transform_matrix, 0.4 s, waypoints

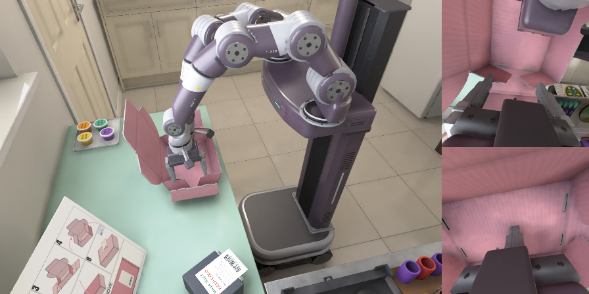R 453 -2 15, 0 0 -100, -1 -100 0, 0. L 466 143 97, -8 0 -100, -100 3 8, 94. Base. Camera 475 818 833, -13 -72 -68, -98 20 -3
right matrix: 1.000 -0.007 -0.003 0.453 -0.007 -1.000 0.004 -0.002 -0.003 -0.004 -1.000 0.015; gripper: 0.000
left matrix: -0.028 -0.996 -0.079 0.466 -1.000 0.028 0.002 0.143 0.000 0.079 -0.997 0.097; gripper: 0.094
base: 0.000 0.000 0.000

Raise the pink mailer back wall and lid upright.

right matrix: 1.000 -0.007 0.002 0.455 -0.007 -1.000 0.004 -0.002 0.002 -0.004 -1.000 0.006
left matrix: -0.027 -0.996 -0.089 0.451 -1.000 0.027 0.001 0.143 0.002 0.089 -0.996 0.084; gripper: 0.088
